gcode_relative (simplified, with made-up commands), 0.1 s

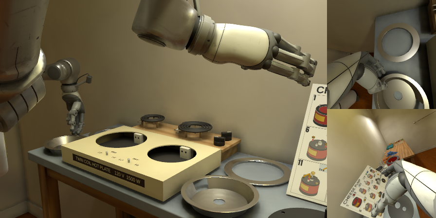R 487 -480 348, 89 2 -45, 1 -100 -2, 104, tips 9 -10 133, 25 112 135, 7 113 135, -11 113 131. L 505 327 49, -43 -38 -82, -62 -54 57, 24, tips 15 -31 134, 26 -70 135, 7 -70 136, -11 -44 71. Base. Camera -81 -773 412, 67 70 -23, 72 -70 -2

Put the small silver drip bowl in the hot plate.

T2 G91 G1 X-2.1 Y-2.0 Z-5.8 A0.0 B0.0 C0.0 S23.7
T2 M100 (thumb) -0.1 -1.2 0.0
T2 M100 (middle) 0.0 1.1 0.0
